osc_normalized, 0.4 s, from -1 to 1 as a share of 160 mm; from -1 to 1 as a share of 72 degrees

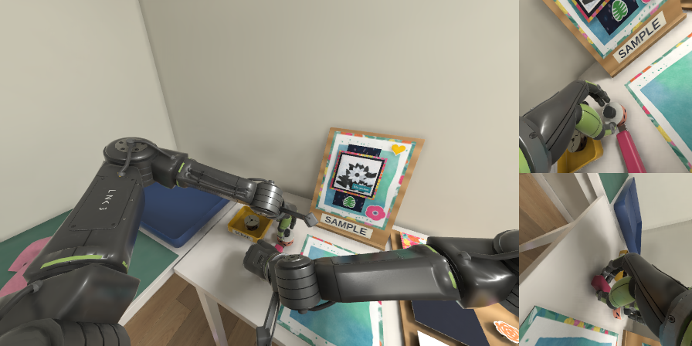R 356 161 21, 49 -3 -87, 7 100 0, 20, tips 16 29 124, 24 65 125, 6 64 125, -10 43 56, -22 42 51. L 483 150 48, 0 -1 -100, -100 8 0, 42, tips 15 -18 124, 24 -75 125, 6 -76 125, -10 -40 66, -21 -39 60. Base. Camera 102 45 495, 76 40 -51, 47 -88 0

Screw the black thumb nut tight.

[0.000, -0.002, 0.000, 0.000, 0.000, 0.000, 0.88, 0.000, 0.000, 0.000, 0.000, 0.000, 0.000, 0.000, 0.000, 0.000, 0.000, 0.000, 0.000, 0.000, 0.000, 0.000, 0.000, -0.007, 0.001, 0.000, 0.001, 0.611, 0.35, -0.001, -0.031, 0.000, -0.001, 0.038, 0.000, 0.001, 0.048, 0.000, 0.000, 0.000, 0.000, 0.000, 0.000, 0.000, 0.000, 0.000, 0.000]
